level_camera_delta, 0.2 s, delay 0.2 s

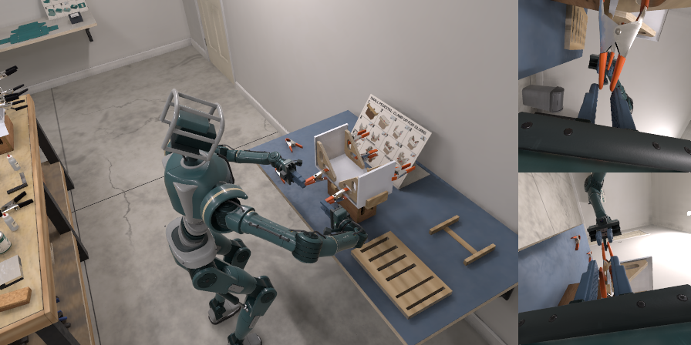R 121 1214 1169, -49 0 87, -2 -100 -2, 20. L 46 1215 1315, 54 1 -84, -3 -100 -3, 20. Base. Camera 2163, -8 65 76, 99 12 0

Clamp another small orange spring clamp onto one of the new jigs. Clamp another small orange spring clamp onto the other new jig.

R501500500500499500530 L500500500500500500530 B500500500
